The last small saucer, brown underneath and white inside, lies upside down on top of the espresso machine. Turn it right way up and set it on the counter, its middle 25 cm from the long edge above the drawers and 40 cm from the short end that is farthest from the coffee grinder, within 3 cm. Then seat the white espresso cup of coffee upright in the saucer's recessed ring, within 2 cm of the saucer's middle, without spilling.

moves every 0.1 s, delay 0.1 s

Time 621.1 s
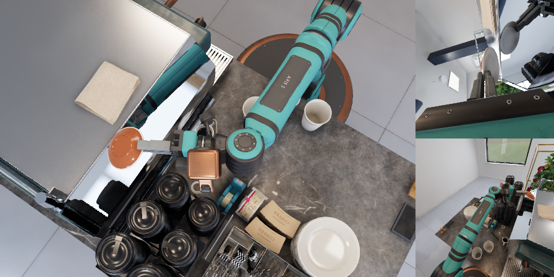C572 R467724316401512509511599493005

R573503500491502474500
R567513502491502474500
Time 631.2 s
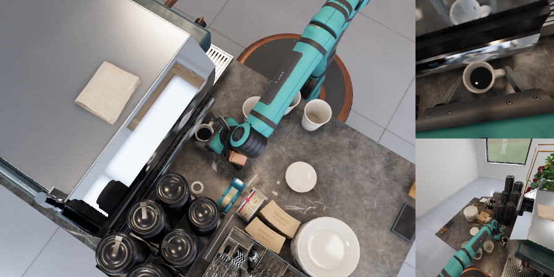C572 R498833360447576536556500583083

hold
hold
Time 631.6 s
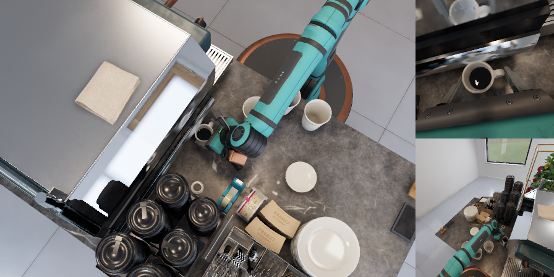C572 R498833360447576536556500583083

R505496498
R508492496
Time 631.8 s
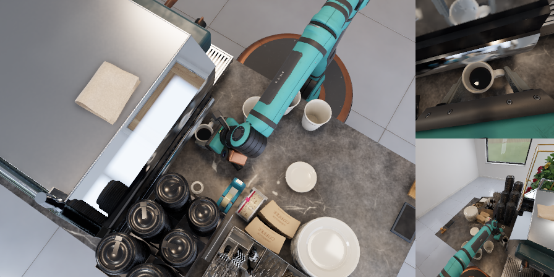C572 R499833360447577536556500583083

R511485495
R513475493
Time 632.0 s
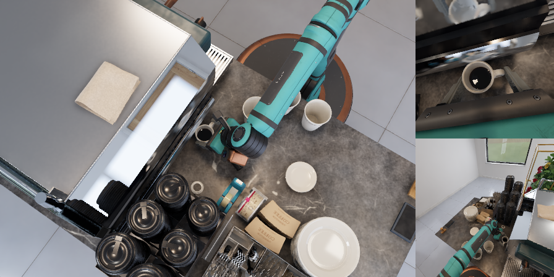C572 R500832359447577536556500583083

R517466490
R527465484
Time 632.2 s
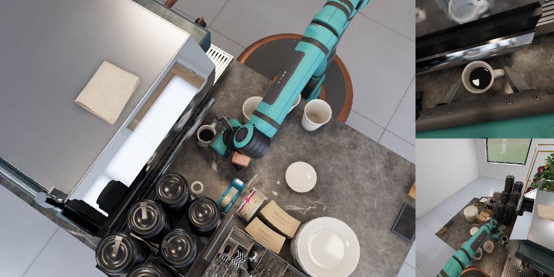C572 R502829358447577536556500583083

R537470477
R547480470
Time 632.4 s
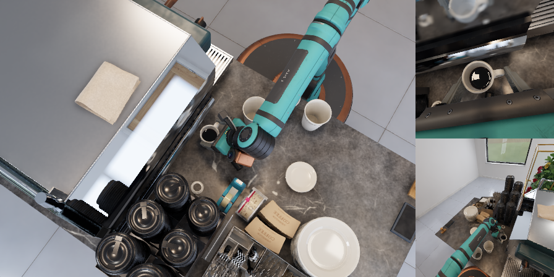C572 R507822354447577536556500583083

R554488466
R559494465
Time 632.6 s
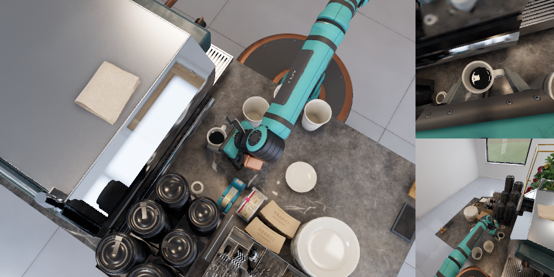C572 R512820350446576536556500583083

R562498467
R564499470
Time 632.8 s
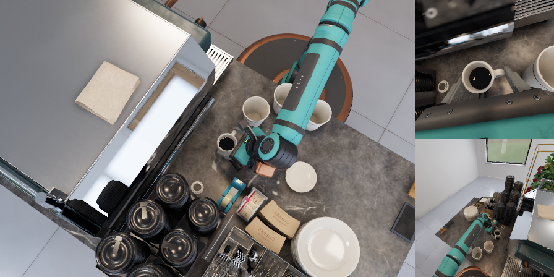C572 R523819344446576536556500583083

R565500473
R567500476
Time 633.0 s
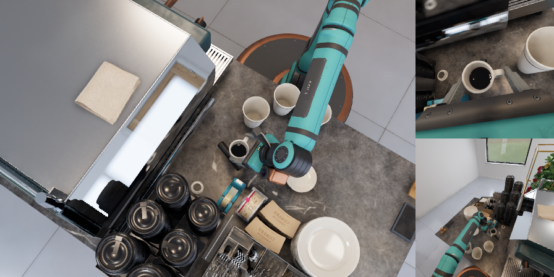C572 R530819340446576536556500583083

R568501478
R569502480
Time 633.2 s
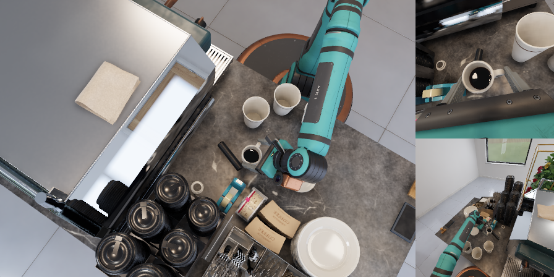C572 R543820335446576536556500583083

R569503482
R569503482
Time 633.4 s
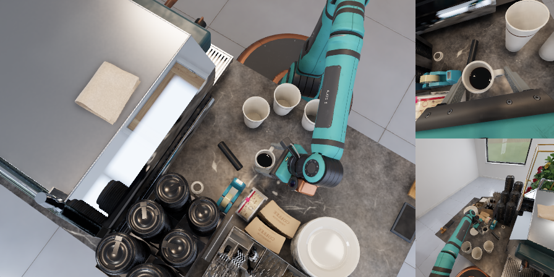C572 R551820333446576536556501583083

R568505483
R560511484
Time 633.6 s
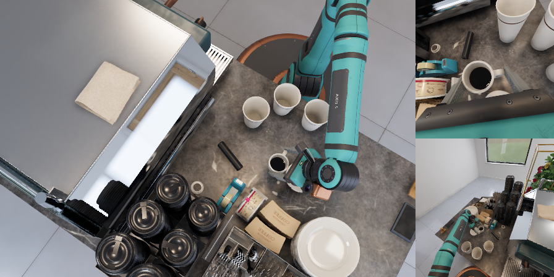C572 R561820330446576536556500583083

R550518486
R535521489
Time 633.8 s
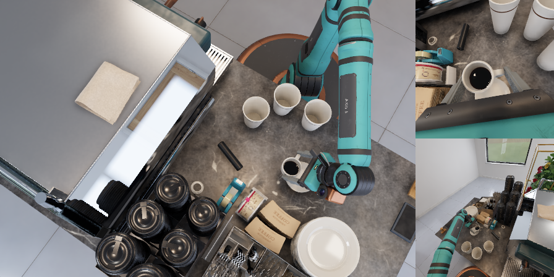C572 R570822327446576536556500583083

R522521492
R511515496
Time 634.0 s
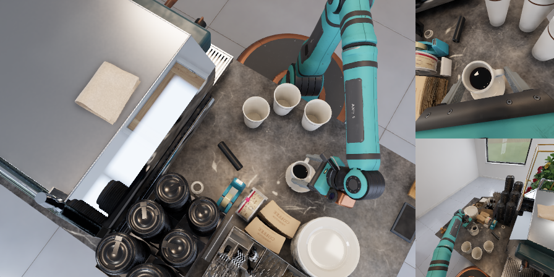C572 R576825325446576536556500583083

R505508499500500500500
hold
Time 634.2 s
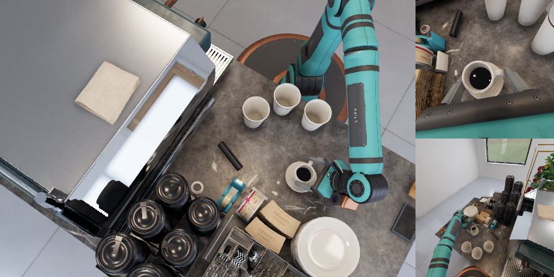C572 R578828324446576536556500583083

hold
hold
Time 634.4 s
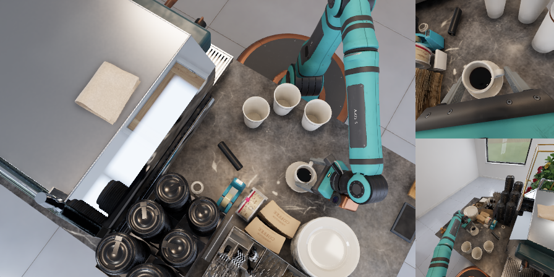C572 R578829324446576536556500583083

R500499501
hold
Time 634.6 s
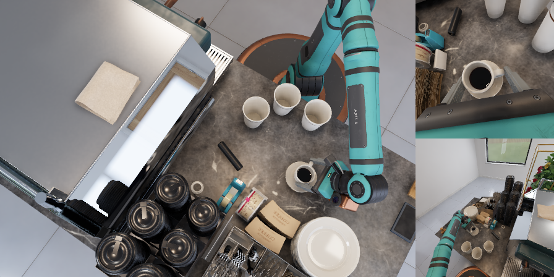C572 R578829324446576536556500583083

hold
hold
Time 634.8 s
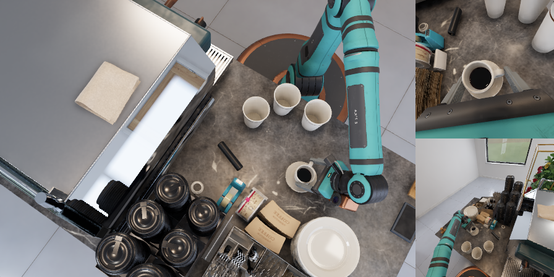C572 R578829324446576536556500583083

R499499501
hold
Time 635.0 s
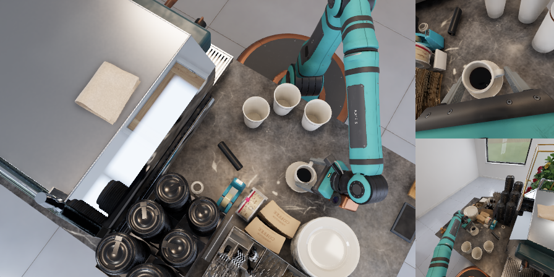C572 R578829324446576536556500583083

hold
R499501502
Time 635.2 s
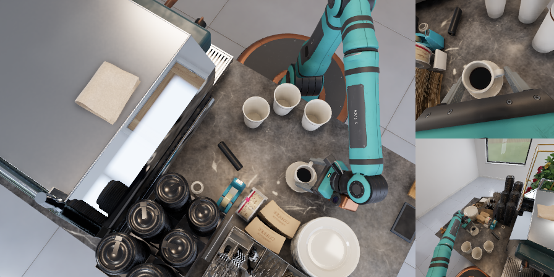C572 R577829324446576536556500583083

R499503502
R499503502
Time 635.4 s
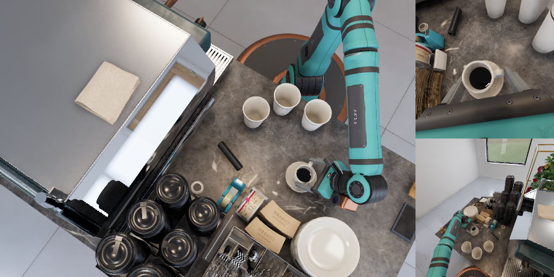C572 R577829324446576536556500583083

R500503502
hold
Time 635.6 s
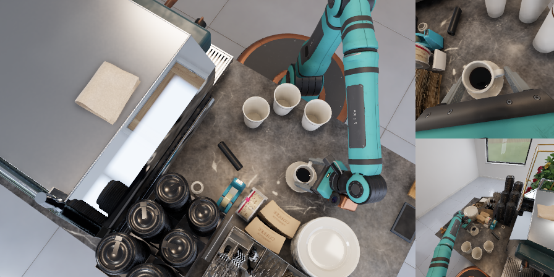C572 R577830325446576536556500583083

hold
hold
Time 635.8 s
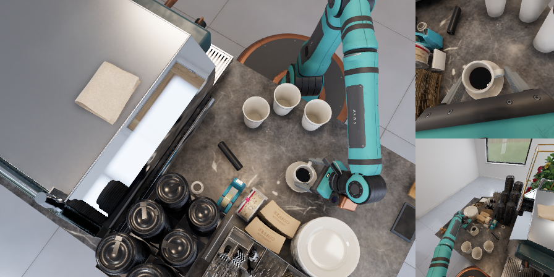C572 R577830325446576536556500583083

R500500501500500500519
hold
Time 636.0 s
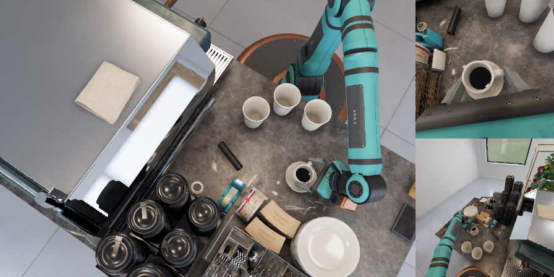C572 R577830325446576536556500583083

hold
hold
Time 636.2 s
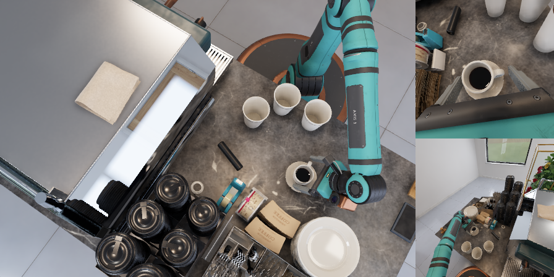C572 R577830325446576536556500583102

R502495500
R506488497
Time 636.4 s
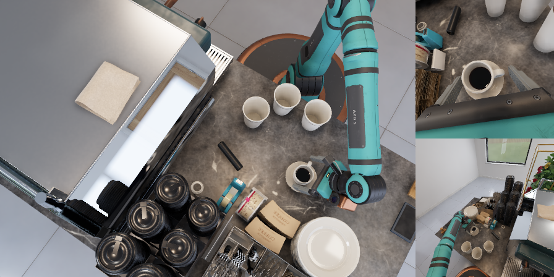C572 R577830325446576536556500583102

R513474493
R521459487
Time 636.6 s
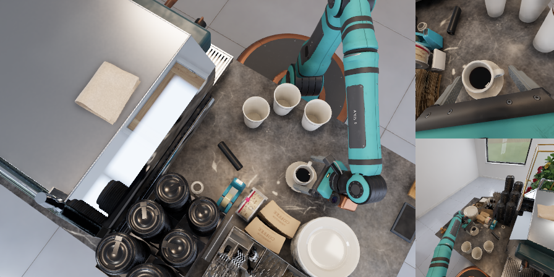C572 R578829324446576536556500583102

R527447483
R530441481
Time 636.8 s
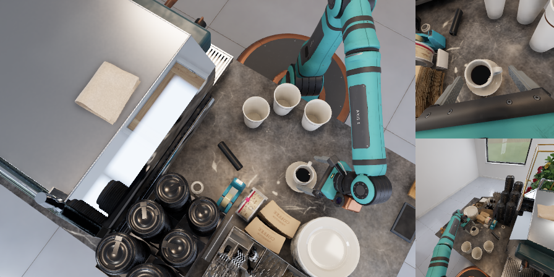C572 R581823322446576536556500583102

R528444482
R523454486
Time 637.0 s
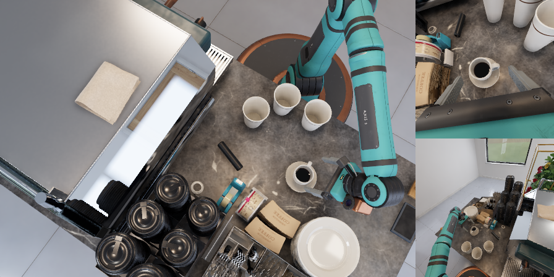C572 R586814319446576536556500583102

R516468491
R509482496
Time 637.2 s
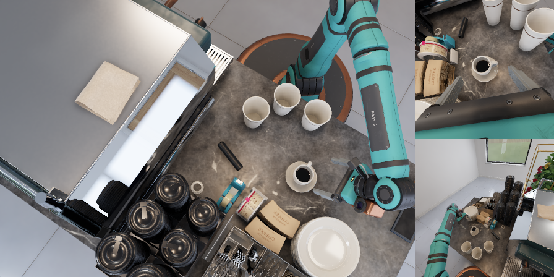C572 R589807316446576536556500583102

hold
hold
